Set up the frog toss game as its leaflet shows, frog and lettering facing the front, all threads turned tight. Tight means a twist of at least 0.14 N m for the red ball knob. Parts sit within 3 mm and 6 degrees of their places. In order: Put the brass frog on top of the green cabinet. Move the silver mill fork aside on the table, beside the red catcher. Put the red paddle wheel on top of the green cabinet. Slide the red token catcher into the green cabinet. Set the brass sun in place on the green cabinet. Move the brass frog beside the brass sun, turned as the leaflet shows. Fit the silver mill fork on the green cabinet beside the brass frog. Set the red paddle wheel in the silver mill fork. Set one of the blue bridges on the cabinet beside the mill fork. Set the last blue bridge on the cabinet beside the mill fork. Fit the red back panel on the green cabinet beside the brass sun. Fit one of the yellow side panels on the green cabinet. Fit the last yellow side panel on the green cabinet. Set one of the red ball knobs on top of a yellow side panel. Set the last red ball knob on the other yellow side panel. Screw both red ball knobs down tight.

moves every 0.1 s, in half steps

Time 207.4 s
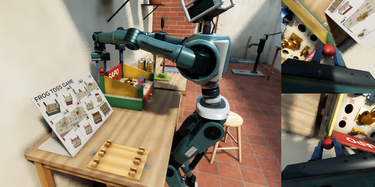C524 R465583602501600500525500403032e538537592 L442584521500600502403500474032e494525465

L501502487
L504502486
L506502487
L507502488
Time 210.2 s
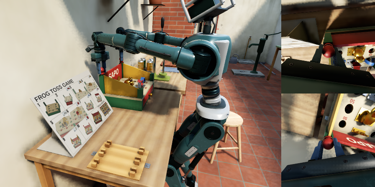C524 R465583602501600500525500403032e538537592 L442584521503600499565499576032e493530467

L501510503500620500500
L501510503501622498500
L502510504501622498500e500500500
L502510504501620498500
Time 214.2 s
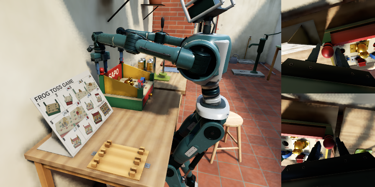C524 R465583601501600499484501599047e539537593 L443584521504600500560498580047e494530468

R502500501502378501500 L500500500500378500500
R500500500502380501500 L500500500499378502500e500484493
R501500503500380500500 L500500500499380502500
R499500502500380500500 L499498502500380500500
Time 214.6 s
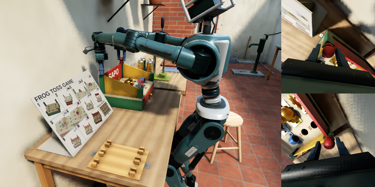C524 R465583602501600499414501552047e539537593 L443584521503600502477499597047e494528466

R499500502500378500500 L499500502500378500500
R500500500500378500500 L498500499500378500500
R500500500500380500500 L500500500500380500500
R500500500502378501500 L500500500500378500500
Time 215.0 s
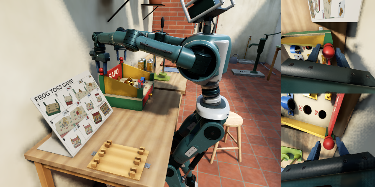C524 R465583602501600499405501467047e539537592 L442584521501600503410499544047e493526464

R499500502502378501500 L500500500500378500500
R499500502500384500500 L501498498500384500500
R498500499500404500500 L500500500500404500500
R498500499500430500460 L500500500500432500460
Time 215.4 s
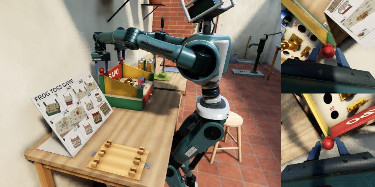C524 R465583602501600499454500411047e538537592 L442584521499600502404499471047e494524464

R499500502500464500460 L500500500500464500460
R500500500500488500460 L500500500500486500460
R500500500500498500465 L498500499500498500464
hold
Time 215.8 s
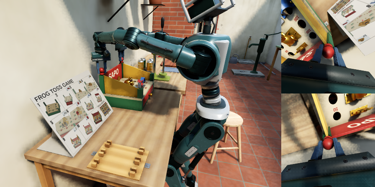C524 R465583602501600499463500407032e538537592 L442584521498600502408499461031e494524464

hold
R500500500500504500500 L502500501501504498500
R500500500500524500500 L502500501501524498500
R500500500500550500500 L502500501500550500500
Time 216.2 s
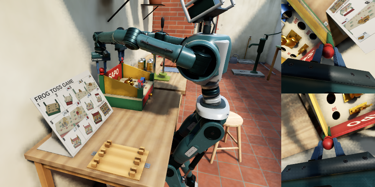C524 R465583602501600499453500412032e538537592 L442584521498600502404499471031e494524464

R503500499500582500500 L502500501500582500500
R503500499500606500500 L503500502501606498500
R503500499500618500500 L503500502501618498500
R503500499498620499500 L503500502500620500500
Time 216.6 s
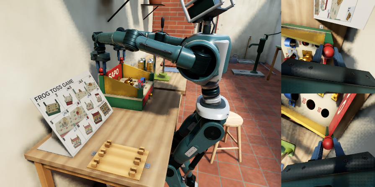C524 R465583602500600500405500468032e539537593 L442584521501600503411499545031e493526464

R504500498498620499500 L503500502500622500500
R504500498498622499500 L504500500498622499500
R504500498498622499500 L504500500500620500500
R505500496498622499500 L504500500500622500500
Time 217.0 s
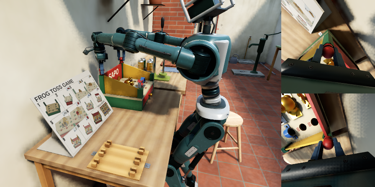C524 R465583602500600500415500552032e539537593 L442584521503600502476498597031e493528465

R505500496498620499500 L504500500498622499500
R505500496498622499500 L504500500500622500500
R505500496498620499500 L504500500500620500500
R503500495498622499500 L504500500500622500500
